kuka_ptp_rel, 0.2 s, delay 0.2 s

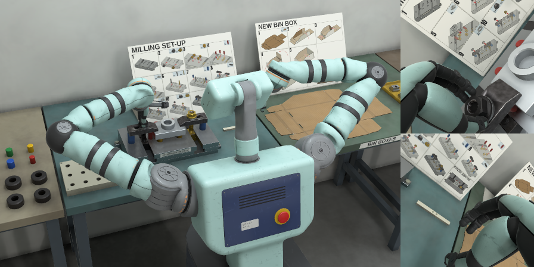R joints 153 90 -95 140 -119 106 -123, 420 -200 203, 0 0 -100, 98 -20 1, 38, tips 13 14 104, 21 64 105, 5 65 105. L joints 112 81 -74 122 101 -85 88, 543 177 129, 0 0 -100, -99 16 0, 30, tips 13 -18 105, 20 -60 106, 5 -60 106. Torso joints 113. Base. Camera -824 523 1135, 74 -30 -60, -35 -94 4

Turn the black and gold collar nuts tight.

R: GRIP(38.0)
L: GRIP(9.3)
L: SET_thumb({thumb_x 0.6, thumb_y -8.7, thumb_z -3.2})
L: SET_index({index_x -0.3, index_y 3.8, index_z -1.6})
L: SET_middle({middle_x 0.0, middle_y 3.8, middle_z -2.4})
